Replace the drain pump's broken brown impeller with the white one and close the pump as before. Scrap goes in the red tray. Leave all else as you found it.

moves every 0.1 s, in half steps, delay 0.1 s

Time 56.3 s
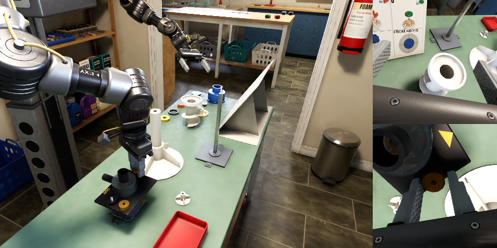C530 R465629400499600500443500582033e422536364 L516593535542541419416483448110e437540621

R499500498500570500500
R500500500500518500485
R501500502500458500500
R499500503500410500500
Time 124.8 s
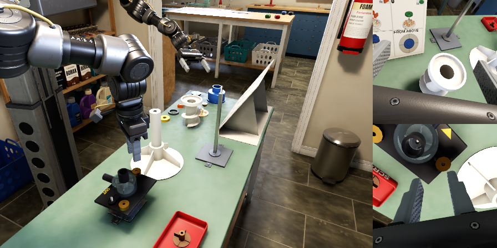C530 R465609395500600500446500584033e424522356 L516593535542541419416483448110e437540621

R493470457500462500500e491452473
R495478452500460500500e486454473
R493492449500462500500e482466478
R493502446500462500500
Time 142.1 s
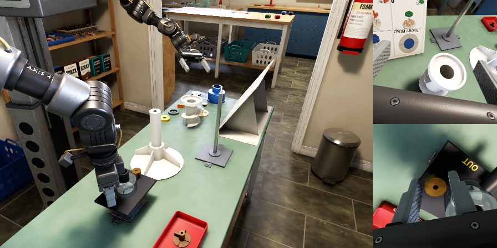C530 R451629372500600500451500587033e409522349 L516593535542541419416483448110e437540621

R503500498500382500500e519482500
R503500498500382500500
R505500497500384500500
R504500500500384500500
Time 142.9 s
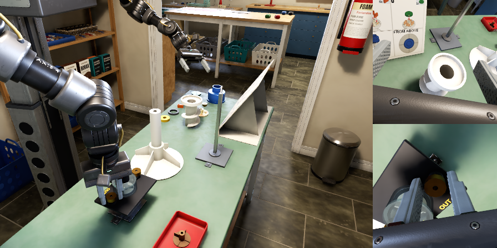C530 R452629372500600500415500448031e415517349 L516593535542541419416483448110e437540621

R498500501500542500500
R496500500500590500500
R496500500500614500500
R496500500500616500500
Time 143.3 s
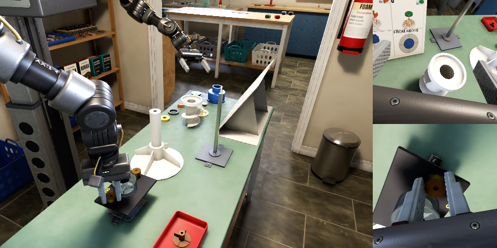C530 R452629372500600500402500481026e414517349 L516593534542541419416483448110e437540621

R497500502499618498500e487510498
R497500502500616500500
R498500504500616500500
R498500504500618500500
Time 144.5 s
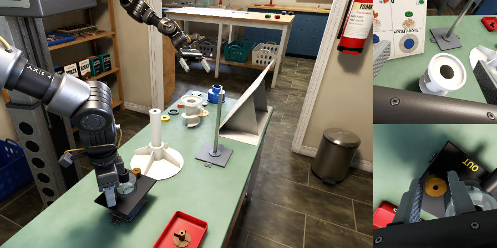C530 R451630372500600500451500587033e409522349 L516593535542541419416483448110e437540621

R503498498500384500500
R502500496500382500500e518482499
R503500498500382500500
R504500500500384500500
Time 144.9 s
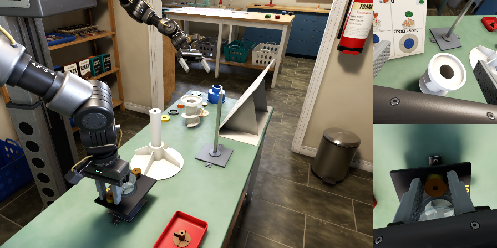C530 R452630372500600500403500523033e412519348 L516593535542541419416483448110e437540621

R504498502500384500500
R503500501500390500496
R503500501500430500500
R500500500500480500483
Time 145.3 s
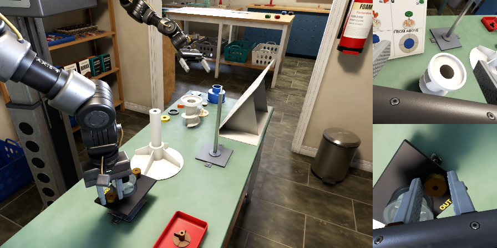C530 R452630372500600500415500448029e415517348 L516593535542541419416483448110e437540621

R500500500500542500500
R497500499500590500500e490506499
R496500500500612500500
R496500500500616500500
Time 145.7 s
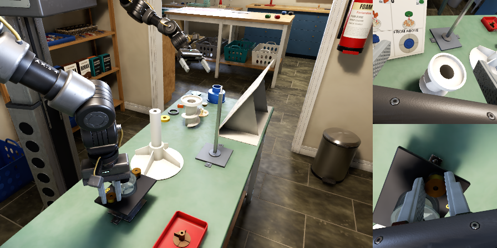C530 R452630372500600500402500482026e414517348 L516593535542541419416483448110e437540621

R497500502500616500500
R497500502500618500500
R497500502500618500500e488510500
R498500504500618500500
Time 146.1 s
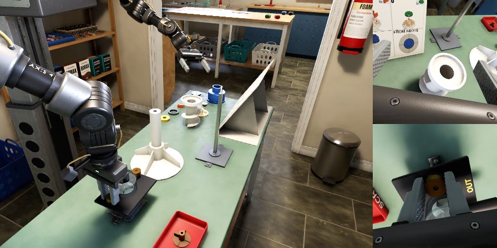C530 R451630372500600500420500560026e411520349 L516593534542541419416483448110e437540621

R498500504500616500500
R499500505500610500500
R499500503500572500500
hold
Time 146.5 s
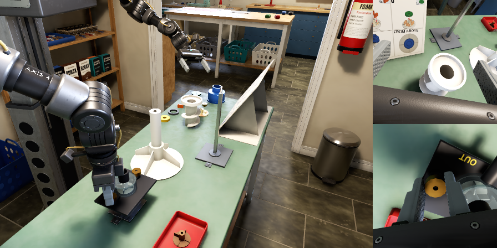C530 R451630373500600500485500599026e408523349 L516593534542541419416483448110e437540621

hold
R500500500500500500500
hold
R500500500500500500507
R500500500500498500500
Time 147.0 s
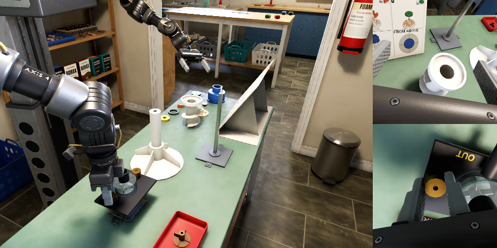C530 R451630373500600500491500600026e408523349 L516593535542541419416483448110e437540621

R500500500500474500510
R501500497500430500507
R502500499500396500500e514484496
R501498497500386500500
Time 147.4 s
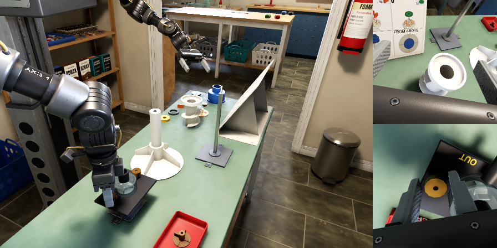C530 R451630373500600500469500595036e408523349 L516593535542541419416483448110e437540621

R502498496500384500500
R502500496500382500500
R504500500500382500500
R504500500500384500500e519482500
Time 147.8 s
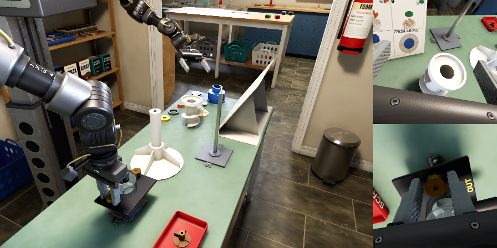C530 R451630372500600500409500542033e411520348 L516593535542541419416483448110e437540621

R504500500500384500500
R505500501500384500500
R504500502500408500496
R501498502500454500500
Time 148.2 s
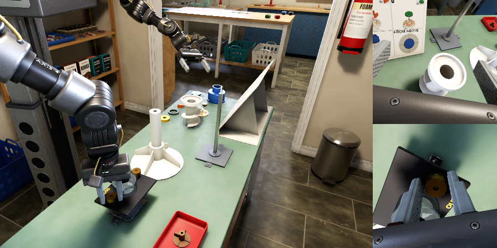C530 R452630372500600500407500462033e415517349 L516593535542541419416483448110e437540621

R498498501500512500483
R496500500500568500500
R496500500500604500500
R496500500499616498500e485510498
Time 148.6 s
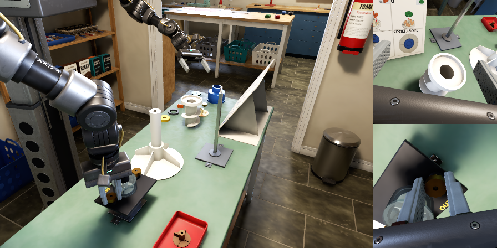C530 R452630372500600500407500462026e414517349 L516593534542541419416483448110e437540621

R497500502499618498500
R497500502500616500500
R497500502502618499500
R498500504500618500500
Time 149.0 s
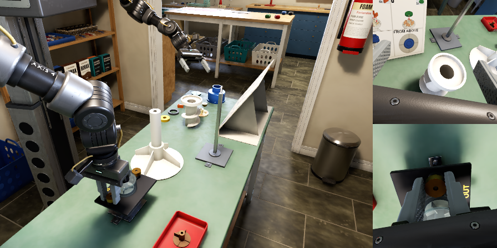C530 R451630372500600499409500542026e411520348 L516593535542541419416483448110e437540621

R498500504500618500500e489510502
R499500505500616500500
R500500504500592500507
R499500503499546498500
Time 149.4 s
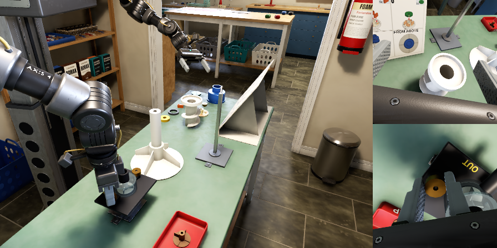C530 R451630373499600500470500595026e409522349 L516593535542541419416483448110e437540621

R500500500499488498510
R502500499500432500507
R502500499500396500500
R502498496500384500500
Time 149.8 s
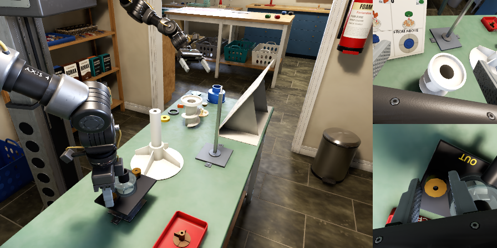C530 R451630373500600500470500595035e408523349 L516593535542541419416483448110e437540621

R501500495500384500500e517482497
R502500496500382500500
R503500498500384500500
R504498500500384500500
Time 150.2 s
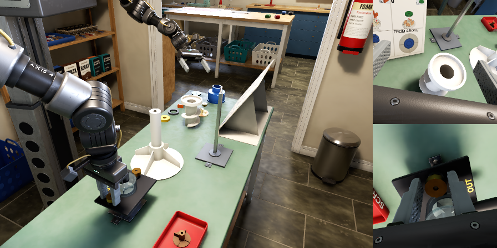C530 R451630372500600500409500542033e411519348 L516593535542541419416483448110e437540621

R504500500500384500500
R504500502500382500500e520484502
R501500502500408500496
R503498501500454500500
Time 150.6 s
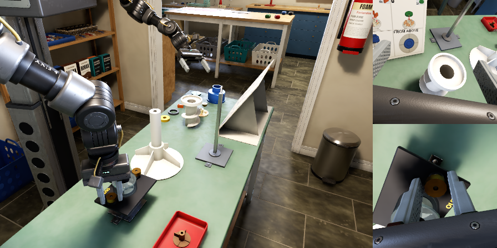C530 R452630372500600500408500462033e414517349 L516593535542541419416483448110e437540621

R498500501500512500483
R497500499500568500500
R496500500500604500500
R496500500500616500500
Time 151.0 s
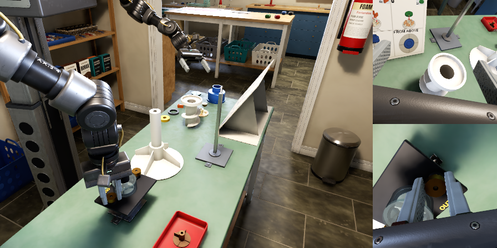C530 R452630372500600500408500462026e415517349 L516593535542541419416483448110e437540621

R496500500500618500500e486512499
R497500502500618500500
R497500502500616500500
R498500504500616500500
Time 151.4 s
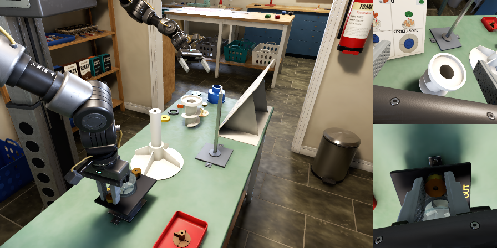C530 R451630372500600500410500543026e411520348 L516593535542541419416483448110e437540621

R498500504500618500500
R499500505500616500500e492510502
R500500504500592500506
R499500503500546500500
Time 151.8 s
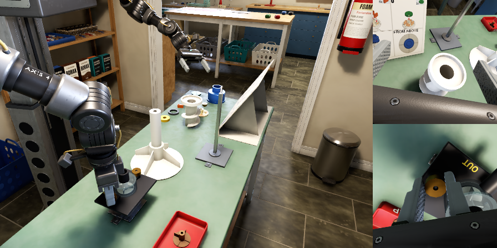C530 R451630373500600500470500595026e408523349 L516593535542541419416483448110e437540621

R500500500500488500510
R501500497500432500507
R502500499500396500500
R502500496500384500500
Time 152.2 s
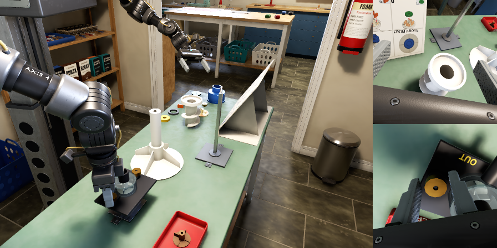C530 R451630373500600500469499595036e408522349 L516593535542541419416483448110e437540621

R502500496500384500500
R503500498499384498500e518482499
R503500498499382498500
R504500500500382500500
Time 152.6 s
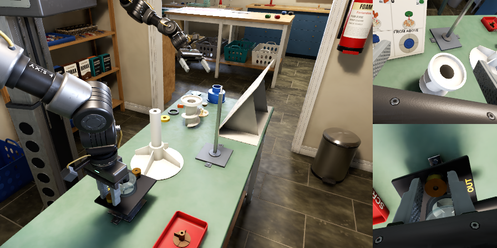C530 R451630372500600500410500543033e411520348 L516593535542541419416483448110e437540621

R503500501500382500500
R504498502500382500500
R503498501500408500496
R503500501500454500500
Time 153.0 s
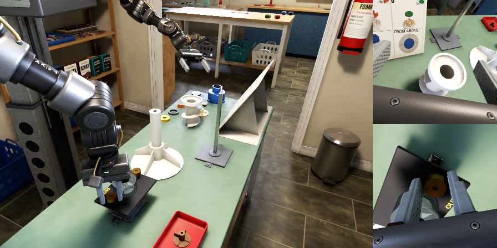C530 R452630372500600500408500462033e414517349 L516593535542541419416483448110e437540621

R498500501500508500482
R497500499500558500500
R497500499500590500500e492506498
R496500500500600500500
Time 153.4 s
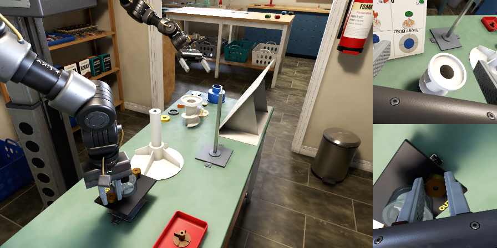C530 R452630372500600500409500459026e414517349 L516593534542541419416483448110e437540621

R496500500500600500500
R497500502500600500500
R497500502500602500500
R497500502500600500500
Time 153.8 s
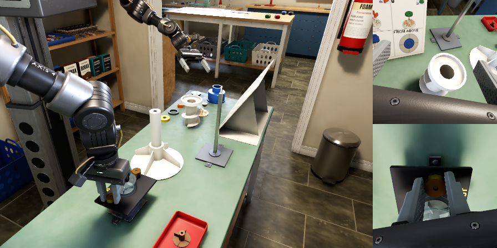C530 R451630372500600500404500528026e412519348 L516593535542541419416483448110e437540621

R498500504500600500500
R498500504500604500500e491508501
R497500502500582500500
R498500501500544500500
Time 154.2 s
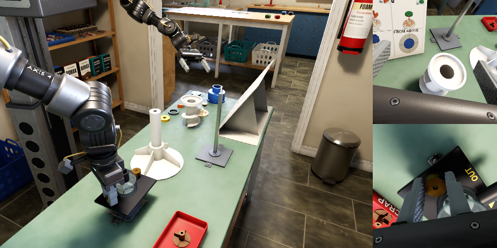C530 R451630372500600500445500583027e409522349 L516593535542541419416483448110e437540621

hold
hold
R498500501500520500500
R499500503500536500500
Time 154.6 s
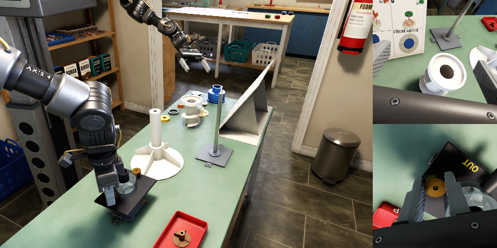C530 R451630373500600500461500592026e409522349 L516593535542541419416483448110e437540621

R499500503500544500500
R499500503500542500510
R498500501500528500506
hold
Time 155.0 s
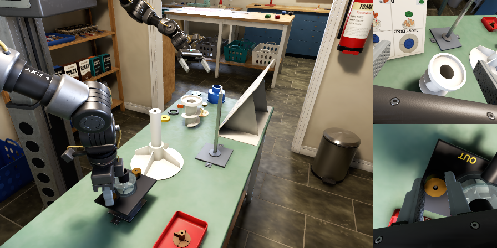C530 R451630373500600500486500599027e408523349 L516593535542541419416483448110e437540621

hold
hold
hold
hold
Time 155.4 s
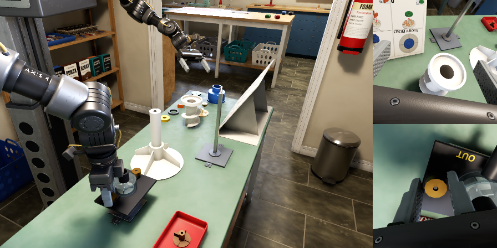C530 R451630373500600500491500600033e407523349 L516593535542541419416483448110e437540621

hold
R500482500
R500464500500500500508
R503444501497500495500
R501436502491500489523
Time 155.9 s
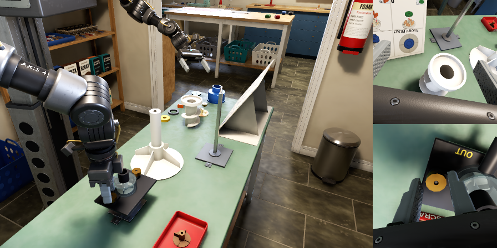C530 R450625372500600499491501600040e407522348 L516593535542541419416483448110e437540621

R501424506485500479500
R492424507480500475517
R486426511478500471500
R482432513479500473509
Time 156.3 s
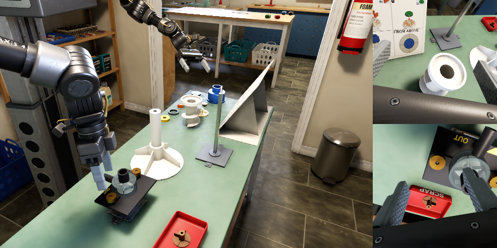C530 R450610374515598488492513599072e401515343 L516593535542541419416483448110e437540621

R479442515481500476500
R480452514483500480500e494490494
R486464511488500484500e499492498
R492474507493500488500
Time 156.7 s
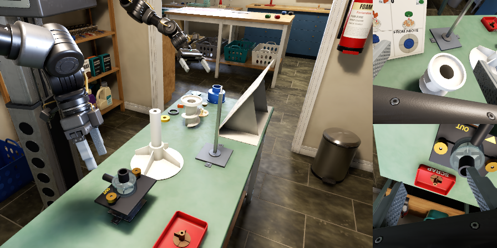C530 R446599376531592476495527596080e397512341 L516593535542541419416483448110e437540621

hold
hold
R500500500
hold
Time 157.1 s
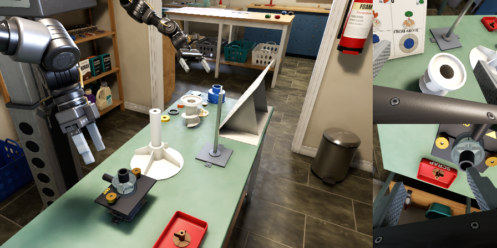C530 R445596377534590474496529596080e397511340 L516593535542541419416483448110e437540621

hold
hold
hold
hold
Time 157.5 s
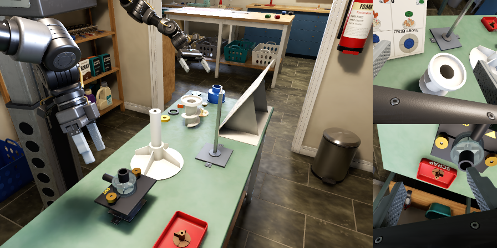C530 R445596377534590474496529596080e397511341 L516593535542541419416483448110e437540621

hold
hold
R500500500
hold
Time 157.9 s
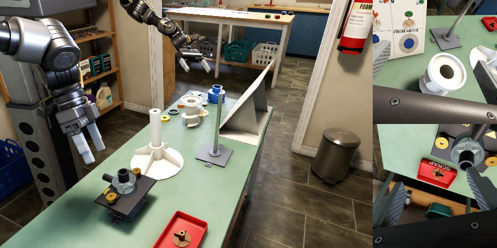C530 R446596377534590474496529596080e397511341 L516593535542541419416483448110e437540621

hold
hold
hold
hold
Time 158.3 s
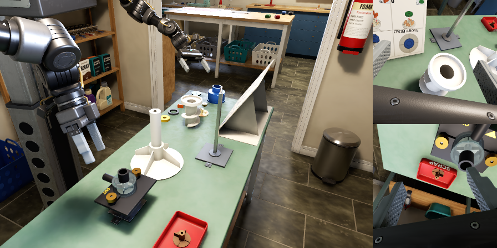C530 R446596377534590474496529596080e397511341 L516593535542541419416483448110e437540621

done
